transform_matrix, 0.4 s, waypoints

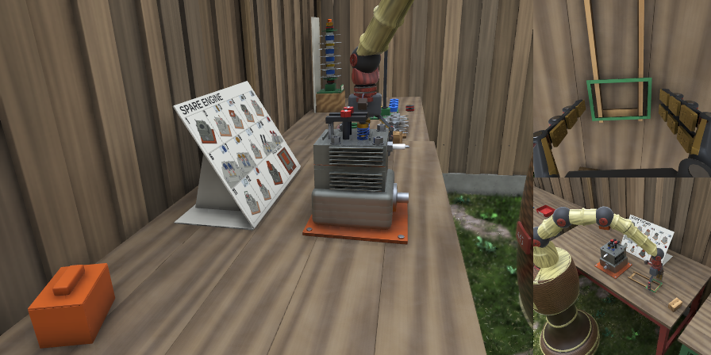R 482 -569 28, 0 0 -100, 100 4 0, 122. Base. Camera 390 629 381, 31 -89 -33, -95 -30 -7
matrix: -0.043 0.999 0.000 0.482 0.999 0.043 0.004 -0.569 0.004 0.000 -1.000 0.028; gripper: 0.122
base: 0.000 0.000 0.000

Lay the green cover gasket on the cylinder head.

matrix: -0.042 0.999 0.001 0.479 0.999 0.042 0.003 -0.570 0.003 0.001 -1.000 0.021
